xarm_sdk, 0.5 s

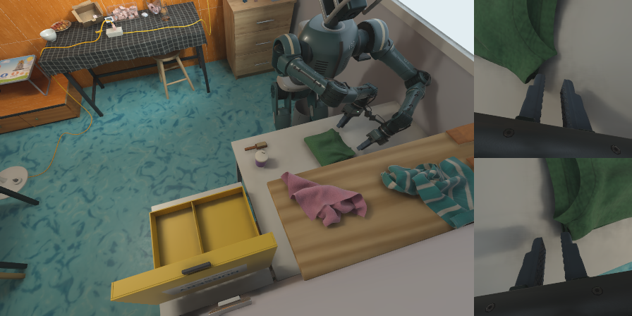R 300 63 799, 19 -42 -89, 15 -88 44, 21. L 457 94 798, 1 -48 -88, -15 87 -47, 21. Base. Camera 883 -637 1730, -49 10 -86, 24 97 -3
right.set_servo_cartesian([299.9, 63.2, 798.7, 153.5, -5.8, 12.8])
right.set_gripper_position(159)
left.set_servo_cartesian([457.0, 94.2, 798.2, -151.8, -3.9, -172.1])
left.set_gripper_position(162)
base.move(0.0, 0.0, 0.0)

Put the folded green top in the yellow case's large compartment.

right.set_servo_cartesian([300.1, 64.7, 834.3, 165.2, -6.4, 11.7])
right.set_gripper_position(287)
left.set_servo_cartesian([456.7, 95.5, 833.8, -164.7, -4.3, -171.2])
left.set_gripper_position(285)
base.move(0.0, -0.1, 0.0)
